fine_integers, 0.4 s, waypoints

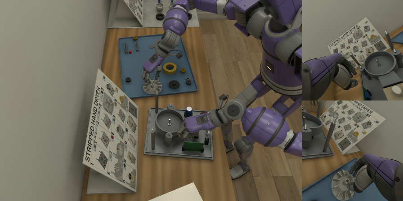R 504 -264 64, 0 0 -100, 100 7 0, 25, tips 14 27 124, 24 67 125, 6 67 125, -10 40 66. L 548 121 133, 24 -9 -97, -91 33 -26, 12, tips 15 -33 124, 23 -60 125, 6 -60 126, -10 -40 66. Base. Camera 905 560 1027, -27 -57 -78, -90 44 -1
50409,-26449,6409,21338,22992,-36,2527,1444,2682,12429,2393,6730,12503,604,6689,12541,-986,4020,6628,54784,12056,13311,-17126,24358,-3247,1196,1500,-3326,12434,2346,-6044,12513,632,-6000,12562,-999,-4036,6616,0,0,0

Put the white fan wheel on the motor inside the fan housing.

50350,-26469,3232,21403,23045,12,2574,1454,2649,12436,2399,6749,12508,601,6700,12507,-984,4020,6639,54795,12052,13306,-17128,24359,-3247,1181,1511,-3294,12443,2344,-6068,12584,629,-5931,12497,-998,-4039,6639,-1,4,-3
